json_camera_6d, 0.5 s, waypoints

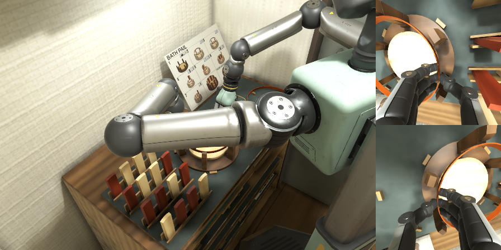R 152 -24 1240, -10 83 55, -68 35 -64, 0, tips 0 -9 144, 23 7 146, 0 4 146, -23 6 146. L 3 79 1144, 23 60 77, -72 63 -28, 0, tips 0 9 144, 23 -7 146, 0 -5 146, -23 -7 146. Base. Camera 951, -5 -73 -68
{"right": {"position": [0.152, -0.024, 1.240], "rotation": [0.723, 0.442, -0.531, -0.684, 0.347, -0.641], "gripper": 0.000, "thumb": [0.000, -0.009, 0.144], "index": [0.023, 0.007, 0.146], "middle": [0.000, 0.004, 0.146], "ring": [-0.023, 0.006, 0.146]}, "left": {"position": [0.003, 0.079, 1.144], "rotation": [0.658, 0.486, -0.576, -0.718, 0.635, -0.284], "gripper": 0.000, "thumb": [0.000, 0.009, 0.144], "index": [0.023, -0.007, 0.146], "middle": [0.000, -0.005, 0.146], "ring": [-0.023, -0.007, 0.146]}, "base": [0.000, 0.000, 0.000]}

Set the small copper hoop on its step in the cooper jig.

{"right": {"position": [0.152, 0.006, 1.268], "rotation": [0.723, 0.443, -0.530, -0.683, 0.346, -0.643], "gripper": 0.000, "thumb": [0.000, 0.018, 0.126], "index": [0.023, -0.012, 0.137], "middle": [0.000, -0.007, 0.141], "ring": [-0.023, -0.010, 0.137]}, "left": {"position": [0.006, 0.108, 1.173], "rotation": [0.658, 0.487, -0.575, -0.718, 0.637, -0.282], "gripper": 0.000, "thumb": [0.000, -0.019, 0.127], "index": [0.023, 0.010, 0.138], "middle": [0.000, 0.007, 0.141], "ring": [-0.023, 0.011, 0.137]}, "base": [0.000, 0.000, 0.000]}
